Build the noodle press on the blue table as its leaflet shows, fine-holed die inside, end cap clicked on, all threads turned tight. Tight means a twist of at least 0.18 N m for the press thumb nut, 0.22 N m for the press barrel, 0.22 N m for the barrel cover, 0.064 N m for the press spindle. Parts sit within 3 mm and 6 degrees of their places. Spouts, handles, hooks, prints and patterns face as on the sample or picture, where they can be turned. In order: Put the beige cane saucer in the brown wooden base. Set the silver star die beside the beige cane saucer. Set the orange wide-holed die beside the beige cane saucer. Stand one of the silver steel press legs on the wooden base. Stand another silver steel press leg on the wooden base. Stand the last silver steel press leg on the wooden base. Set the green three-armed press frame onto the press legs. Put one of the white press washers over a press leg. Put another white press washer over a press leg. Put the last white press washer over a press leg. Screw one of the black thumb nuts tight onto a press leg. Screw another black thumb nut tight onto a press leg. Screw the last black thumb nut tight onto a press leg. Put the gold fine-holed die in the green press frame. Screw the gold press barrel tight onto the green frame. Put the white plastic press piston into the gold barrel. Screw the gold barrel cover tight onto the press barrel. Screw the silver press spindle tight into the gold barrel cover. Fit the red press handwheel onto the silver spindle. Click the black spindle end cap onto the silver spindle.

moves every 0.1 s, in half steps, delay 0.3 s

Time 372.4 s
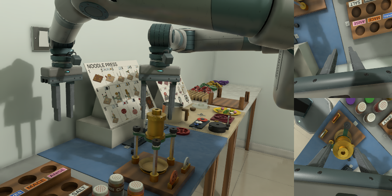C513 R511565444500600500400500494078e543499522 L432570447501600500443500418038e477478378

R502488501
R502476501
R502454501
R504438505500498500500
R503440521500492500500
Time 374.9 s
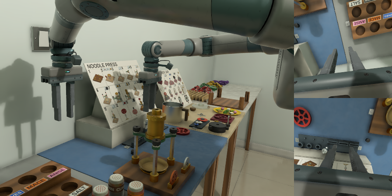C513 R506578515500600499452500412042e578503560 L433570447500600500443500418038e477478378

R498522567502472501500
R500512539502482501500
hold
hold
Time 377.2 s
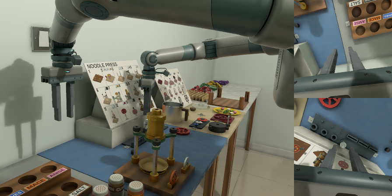C513 R505589538500600500483500401042e585506564 L433570447500600500443500418038e477478378

R503536499
R503526499
R503514499
hold
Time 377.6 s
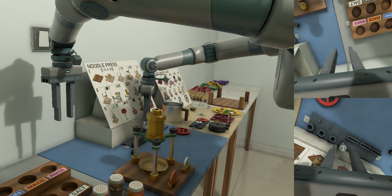C513 R505597538500600500483500401042e584511563 L433570447500600500443500418038e477478378

hold
R501498498500500500460
R501498498500500500460
R501498498500500500475
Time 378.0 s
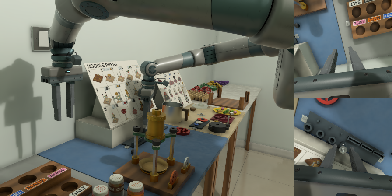C513 R505601538500600500483500401042e584513562 L433570447500600500443500418038e477478378

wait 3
R501486498
R502470497
R503444492500498500500
R502422482500494500500e492458504
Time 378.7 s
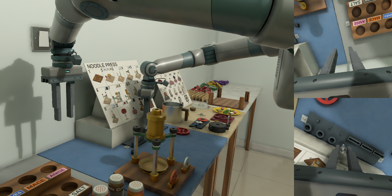C513 R505601538500600500483500401025e584513562 L433570447500600500443500418038e477478378

R503406456500482500500
R506402424497470501500
R510404400498458499500
R508406385500450500500
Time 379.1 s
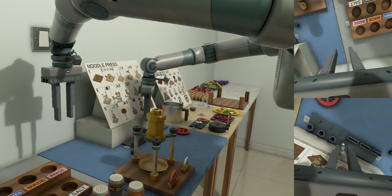C513 R505595537500600501484501401025e584510563 L433570448501600500443500418038e477478378

R511408377500446500500
R511408374500446500500
R512410373498446499500e441454462
R512408373498446499500e439450458
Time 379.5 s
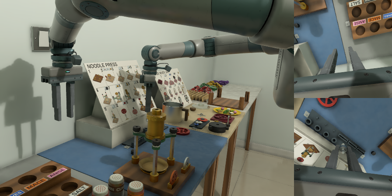C513 R505580524500600500503500400025e581502562 L433570447500600500443500418038e477478378

R512408373498446499500
R512408373500446500500
R510408371500446500500
R512410373500446500500
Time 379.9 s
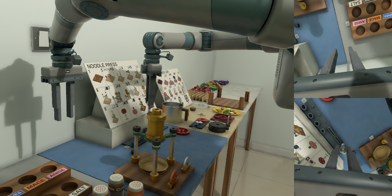C513 R507566505500600500531500405025e574495558 L433570447501600500443500418038e476477378

R510414371500446500500
R511418370500446500500
R512432365500446500500e429458413
R512448361500446500500e431466409
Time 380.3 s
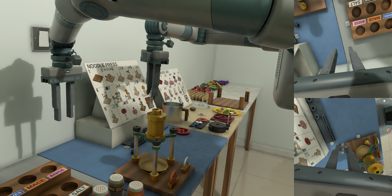C513 R508554488500600500554500416025e564487550 L433570447501600500443500418038e477478378

R514468359498446499500e431478402
R513482364498450499500
R510492386498458499500
R510496415500464500500
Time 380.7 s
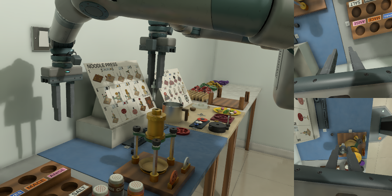C513 R509542465500600500578500437025e553480537 L433570447501600500443500418038e477478378

R508496450499440502500
R507498476499410502500
R505498493499380502500
R503498499500374500500
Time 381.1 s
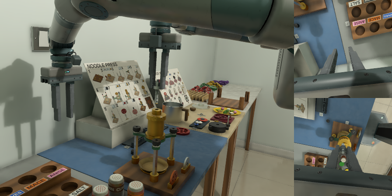C513 R510540448501600500590500456025e544479523 L432570447501600500443500418038e477477378

R502498501500404500500
R503498499500442500500
hold
hold
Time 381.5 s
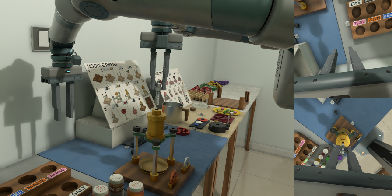C513 R511540443500600500599500510025e543481521 L433570447501600500443500418038e477478378

hold
hold
R502502501
R502508501
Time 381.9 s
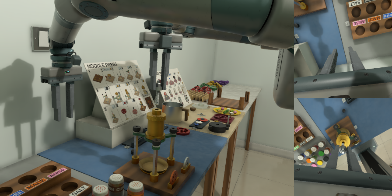C513 R511540443500600500594500535025e543482521 L432570447501600500443500418038e476477378

R502512501
R503514502
R503514502
R503514502
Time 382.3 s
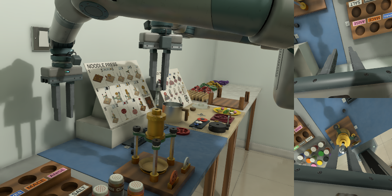C513 R511540443500600500594500535025e543482521 L433570447501600500443500418038e477477378

R502514501
R503514499
hold
hold
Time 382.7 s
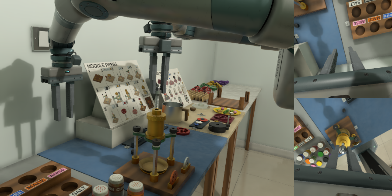C513 R511543443500600500594500535025e543484521 L432570447501600500443500418038e477477378

hold
hold
R503504499500516500500e502498504
R503504499500538500500
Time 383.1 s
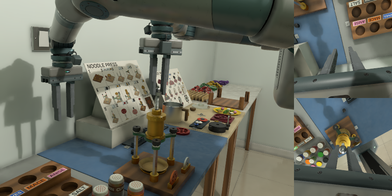C513 R511544443500600500594500535025e543485521 L433570447500600500443500418038e477477378

R503504499500576500500
R503504499500610500500
R503504499500636500500
R503506499500650500500
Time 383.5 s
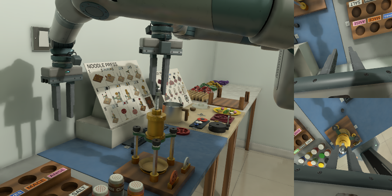C513 R511544443500600500597500525025e543484521 L433570447500600500443500418038e477478378

R501506498498654499500e502492504
R501504498498656499500
R501504498498656499500
R503504499500656500500
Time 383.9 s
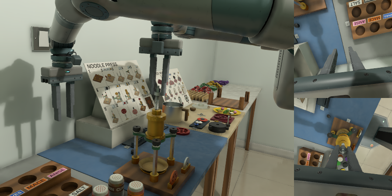C513 R511544443500600500595501467025e543483521 L433570447500600500443500418038e477478378

R503504499500656500500
R503506499500656500500
R503504499498658499500e504490505
R501504498499658502500
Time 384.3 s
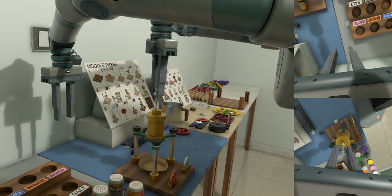C513 R511544443500600501531501405025e543480521 L433570447500600500443500418038e476478378

R501506498499658502500
R501506498499656502500
R501506498499656502500
R501504498499648502500e503486502
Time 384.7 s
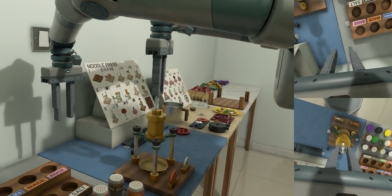C513 R511544443500600501451501413025e543478521 L433570447500600500443500418038e476478378

R501504498499612502500
hold
hold
hold
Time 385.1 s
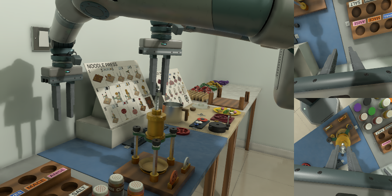C513 R511544443500600501406500466025e543476521 L433570447500600500443500418038e477478378

hold
hold
R501506498499502502511
hold
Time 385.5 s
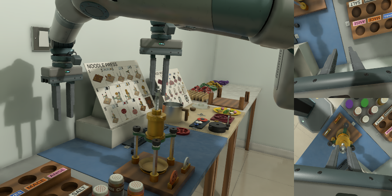C513 R511544443500600501400500494025e544474521 L433570447500600500443500418038e477478378

R502504501
R503498502500500500500
R503496502500492500500
R504496501500456500500
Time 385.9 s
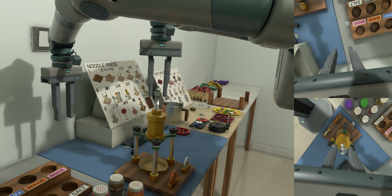C513 R511545443500600500400500494036e544475521 L432570447501600500443500418038e477478378

R504498501500412500500
R503498499500378500500
R502498501500360500500
R502498501500354500500
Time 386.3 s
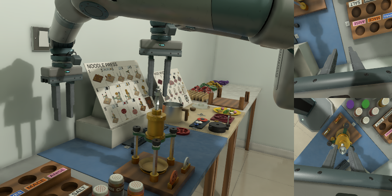C513 R511545443500600500401500484036e544475521 L433570447500600500443500418038e477478378

R503498502500352500500e499516502
R504498501500352500500
R504498501500350500500
R504498501500350500500
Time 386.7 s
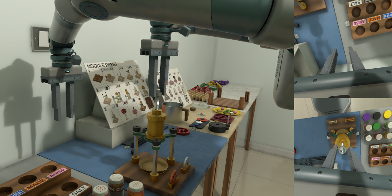C513 R510545443500600500429500430036e543478521 L432570447501600500443500418038e477478378

R503498499500350500500
R502498501500350500500
R502498501500352500500e498512499
R503496502500352500500
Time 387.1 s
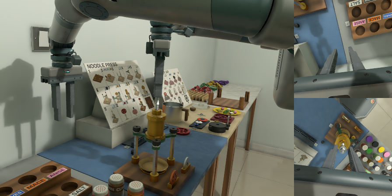C513 R511545443500600500510500401036e543480521 L433570447501600500443500418038e477478378

R504496501500352500500
R504496501499350502500
R504498501499350502500
R502498501499350502500
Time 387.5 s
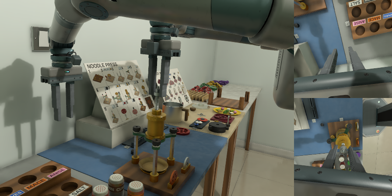C513 R510545443500600500578500437036e543482521 L432570447501600500443500418038e477478378

R502498501500350500500e501510503
R502498501500350500500
R504498501500350500500
R504498501500352500500
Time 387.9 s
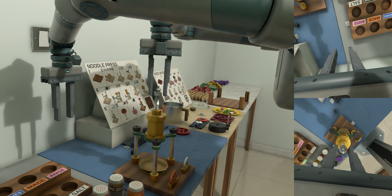C513 R511545443500600500599500512036e543484521 L433570447501600500443500418038e477478378

R504498501499352502500
R504498501499352502500
R504498501499350502500e500506500
R502496501500350500500
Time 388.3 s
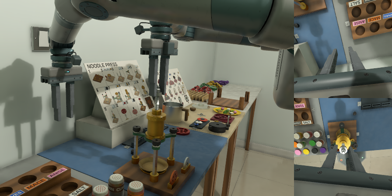C513 R511544443501600500562500579036e543485521 L433570447501600500443500418038e477478378

R502496501500350500500
R503496499500350500500
R504498501499358502500
R504498501499394502500
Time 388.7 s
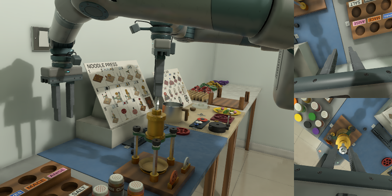C513 R511544443500600500487500599036e543487521 L433570447501600500443500418038e477478378

hold
hold
R502498501500492500464
hold
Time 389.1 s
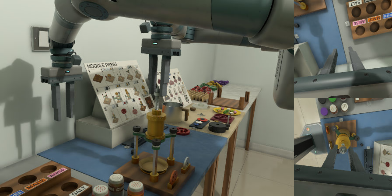C513 R511544443500600500427500568036e542488521 L432570447501600500443500418038e477478378

hold
hold
R503498499500502500500
R503502499500516500500
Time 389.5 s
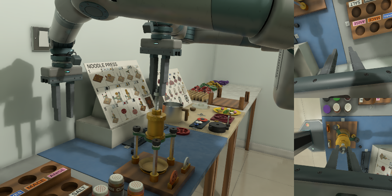C513 R511544443500600500422500563025e542488521 L433570447500600500443500418038e477478378

R503504499500538500500
R503506499500576500500
R503506499500612500500e500498500
R503506499500638500500
R503506499500650500500
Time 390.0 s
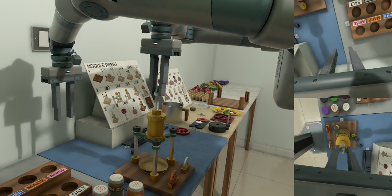C513 R511544443500600500426500568025e542488521 L433570447501600500443500418038e477478378

R503506499500656500500
R503506499500658500500e502496504
R503506499500658500500
R503506499500658500500
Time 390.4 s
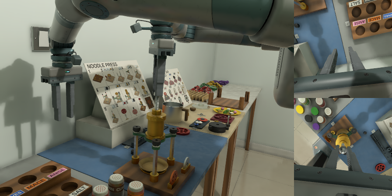C513 R511544443500600500481500598025e542487521 L433570447501600500443500418038e476477378

R503506499500658500500
R503506499500658500500
R503506499500658500500
R503506499500658500500e502494504
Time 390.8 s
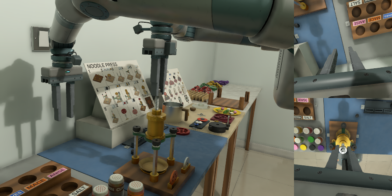C513 R511544444500600500567500574025e543486521 L433570447500600500443500418038e477478378

R501506498500660500500
R501506498500660500500
R501506498500660500500
R501506498499658502500
